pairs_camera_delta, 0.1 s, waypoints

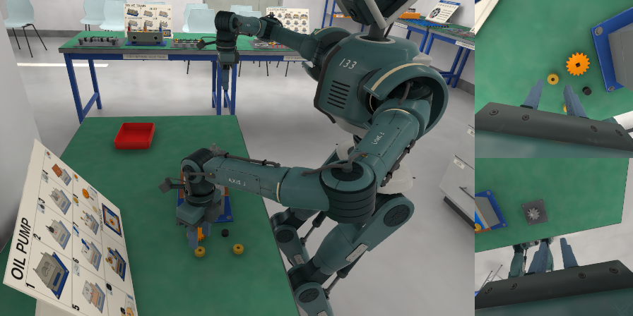R -44 -262 1146, -4 85 52, -14 -52 84, 26. L -91 193 786, -6 85 53, 51 -43 74, 40. Base. Camera 638, 4 -85 -52

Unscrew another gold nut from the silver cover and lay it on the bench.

R: position x=+0 y=+0 z=+0 rotation rx=-0.1 ry=-0.2 rz=+0.2 | L: position x=-5 y=-59 z=-9 rotation rx=-1.2 ry=+22.6 rz=+13.9 | base forward=+0 left=+0 turn_left=+0.0
